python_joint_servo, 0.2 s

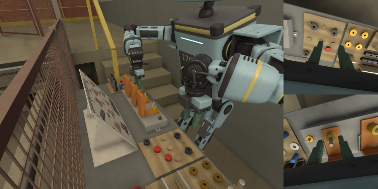R joints 110 42 -105 123 86 -78 80, 378 -164 89, 0 0 -100, 0 100 0, 37. L joints 98 71 -77 129 91 -96 57, 357 315 163, -1 1 -100, 0 100 1, 38. Torso joints 481. Base. Camera 683 643 546, -32 -79 -52, -92 40 -4
right.servo_j([1.917, 0.738, -1.837, 2.142, 1.493, -1.357, 1.400])
right.gripper.move(0.037)
left.servo_j([1.705, 1.232, -1.350, 2.243, 1.592, -1.680, 1.003])
left.gripper.move(0.038)
torso.move(0.481)
base.move(0.000, 0.000, 0.000)

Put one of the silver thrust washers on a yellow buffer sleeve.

right.servo_j([2.010, 0.766, -1.797, 2.160, 1.608, -1.412, 1.372])
left.servo_j([1.704, 1.231, -1.351, 2.243, 1.591, -1.679, 1.003])
